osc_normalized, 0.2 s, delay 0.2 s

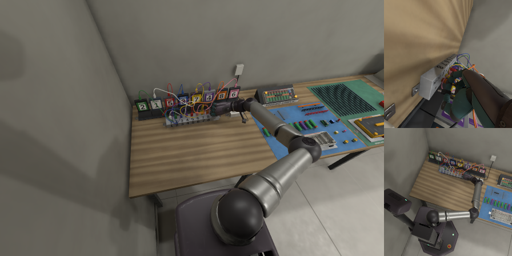R 675 -130 66, 84 28 -47, -35 93 -8, 1, tips 19 34 107, 23 56 108, 7 45 63, -11 43 56, -22 43 50. Base. Camera 16 137 765, 60 -12 -79, -19 -98 0

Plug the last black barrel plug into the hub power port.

[0.003, -0.005, -0.008, 0.128, 0.022, -0.023, 1.00, 0.000, 0.000, 0.000, 0.000, 0.000, 0.000, 0.000, 0.000, 0.000, 0.000, 0.000, 0.000, 0.000, 0.000, 0.000, 0.000, 0.000, 0.000]
